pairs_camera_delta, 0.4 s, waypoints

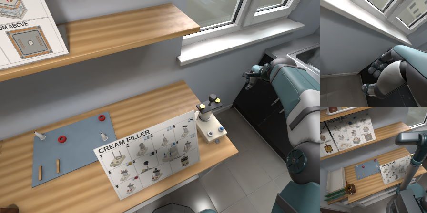R 424 -108 716, 3 52 85, 36 -80 48, 28, tips 15 25 124, 21 68 125, 4 68 126. Base. Head 72 54. Camera 787, 0 -58 -81

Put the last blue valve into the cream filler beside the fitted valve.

position x=+3 y=+0 z=+3 rotation rx=+0.0 ry=-0.2 rz=+0.1 grip=-1 thumb thumb_x=+0 thumb_y=+0 thumb_z=+0 index index_x=+0 index_y=+0 index_z=+0 middle middle_x=+0 middle_y=+0 middle_z=+0 | base forward=-17 left=+0 turn_left=+0.8 | head pan=-0.1 tilt=+0.0
